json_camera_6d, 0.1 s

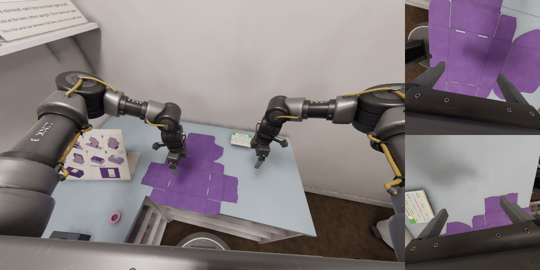R 269 108 689, -1 70 72, -13 71 -69, 110. L -114 135 670, 0 67 74, 22 -73 65, 110. Base. Head 3 48. Camera 753, 0 -67 -74
{"right": {"position": [0.269, 0.108, 0.689], "rotation": [0.992, 0.097, -0.084, -0.128, 0.710, -0.693], "gripper": 0.110}, "left": {"position": [-0.114, 0.135, 0.670], "rotation": [-0.976, -0.165, 0.145, 0.219, -0.725, 0.653], "gripper": 0.110}, "base": [0.000, 0.000, 0.000], "head": [0.052, 0.838]}

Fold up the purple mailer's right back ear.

{"right": {"position": [0.269, 0.122, 0.705], "rotation": [0.992, 0.098, -0.084, -0.129, 0.710, -0.692], "gripper": 0.110}, "left": {"position": [-0.114, 0.150, 0.687], "rotation": [-0.976, -0.165, 0.145, 0.219, -0.726, 0.652], "gripper": 0.110}, "base": [0.000, 0.000, 0.000], "head": [0.052, 0.838]}
